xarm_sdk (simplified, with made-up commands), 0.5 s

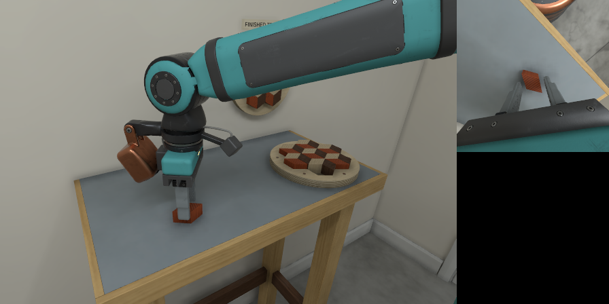R 359 404 35, 0 0 -100, -93 37 0, 45. Camera -51 461 342, 85 -28 -44, -30 -95 2
arm.set_servo_cartesian([358.6, 404.3, 35.2, 179.8, 0.0, -111.8])
arm.set_gripper_position(346)

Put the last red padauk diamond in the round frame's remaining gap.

arm.set_servo_cartesian([358.4, 403.9, 32.3, 179.8, 0.0, -111.8])
arm.set_gripper_position(176)
